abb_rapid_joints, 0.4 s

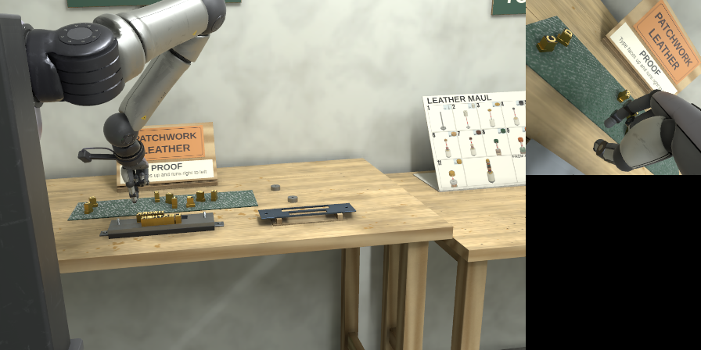R joints 119 42 22 129 25 52 -56, 426 -167 61, 0 -1 -100, 99 -14 0, 7, tips 13 29 103, 16 60 106, 5 37 53, -9 36 47. Torso joints 836. Base. Camera -750 -312 435, 95 -12 -28, -14 -99 -3
MoveAbsJ [118.6,42.3,21.7,129.0,25.4,52.0,-55.8], vmax, fine, tool0;
g_MoveTo 7.1;
Set_thumb [12.8,29.0,103.3];
Set_index [15.6,60.2,105.9];
Set_middle [5.4,37.3,53.2];
Set_ring [-9.0,35.6,47.0];
Set_torso [836.4];
Set_base [0.0,0.0,0.0];

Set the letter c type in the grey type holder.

MoveAbsJ [108.4,21.4,38.7,110.1,49.3,58.4,-53.3], vmax, fine, tool0;
Set_thumb [13.0,29.1,103.3];
Set_index [17.5,60.2,105.9];
Set_middle [5.3,37.3,53.1];
Set_ring [-9.1,35.6,47.0];
Set_torso [835.2];
